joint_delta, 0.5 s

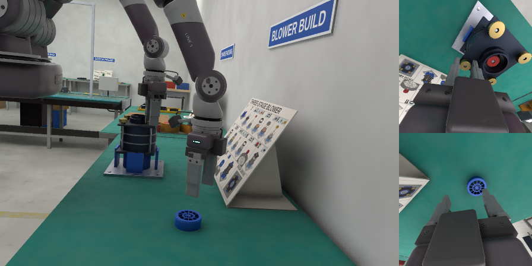R joints 24 47 32 74 0 27 21, 455 -369 86, -1 0 -100, -71 -70 0, 77. L joints -33 32 31 84 0 33 -141, 413 -41 176, 0 0 -100, -12 99 0, 28. Torso joints 806. Base. Camera 188 -964 326, 38 91 -18, 92 -37 9

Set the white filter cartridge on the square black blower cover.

R500500500500500499499500 L500476491511500522501502 B500500500
